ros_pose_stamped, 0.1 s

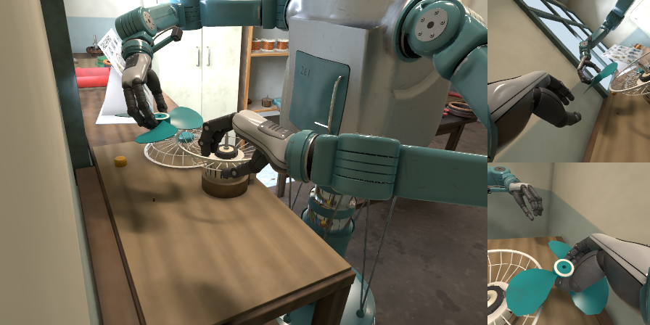R 527 -28 194, -30 35 -89, 68 73 6, 37, tips 15 19 125, 21 72 125, 4 70 125. L 490 213 205, 35 -60 -72, -36 62 -70, 28, tips 15 -25 125, 21 -68 125, 4 -69 125. Base. Camera 684 630 440, -44 -77 -46, -89 46 6
right_pose: {position: {x: 0.5268, y: -0.0278, z: 0.1938}, orientation: {x: -0.347, y: -0.907, z: -0.115, w: 0.208}}
right_gripper: {position: 0.0371}
right_thumb: {thumb_x: 0.0147, thumb_y: 0.0187, thumb_z: 0.1245}
right_index: {index_x: 0.0209, index_y: 0.0719, index_z: 0.1254}
right_middle: {middle_x: 0.0038, middle_y: 0.0698, middle_z: 0.1251}
left_pose: {position: {x: 0.4899, y: 0.2128, z: 0.2052}, orientation: {x: -0.240, y: 0.895, z: -0.363, w: 0.096}}
left_gripper: {position: 0.0282}
left_thumb: {thumb_x: 0.0152, thumb_y: -0.0252, thumb_z: 0.1246}
left_index: {index_x: 0.0211, index_y: -0.0684, index_z: 0.1251}
left_middle: {middle_x: 0.0041, middle_y: -0.0685, middle_z: 0.1250}
base: {forward: 0.0000, left: 0.0000, turn_left: 0.000}

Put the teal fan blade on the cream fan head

right_pose: {position: {x: 0.4756, y: -0.0211, z: 0.1947}, orientation: {x: -0.351, y: -0.906, z: -0.116, w: 0.208}}
right_gripper: {position: 0.0222}
right_thumb: {thumb_x: 0.0167, thumb_y: 0.0358, thumb_z: 0.1215}
right_index: {index_x: 0.0204, index_y: 0.0601, index_z: 0.1235}
right_middle: {middle_x: 0.0041, middle_y: 0.0658, middle_z: 0.1239}
left_pose: {position: {x: 0.4903, y: 0.2132, z: 0.2058}, orientation: {x: -0.240, y: 0.895, z: -0.362, w: 0.097}}
left_gripper: {position: 0.0284}
left_thumb: {thumb_x: 0.0154, thumb_y: -0.0254, thumb_z: 0.1246}
left_index: {index_x: 0.0211, index_y: -0.0682, index_z: 0.1251}
left_middle: {middle_x: 0.0042, middle_y: -0.0683, middle_z: 0.1250}
base: {forward: -0.0001, left: -0.0002, turn_left: 0.000}
